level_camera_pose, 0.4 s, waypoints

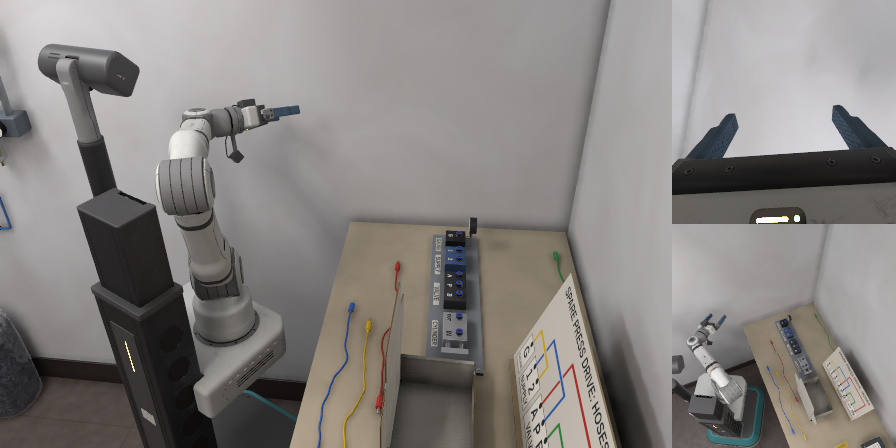R -157 594 1457, 85 12 52, -52 44 74, 110. Base. Camera 965, -2 54 84, 100 5 0
R461649614585512552448544574110 B500500500

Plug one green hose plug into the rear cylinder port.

R461649614585512551449543574110 B497495353
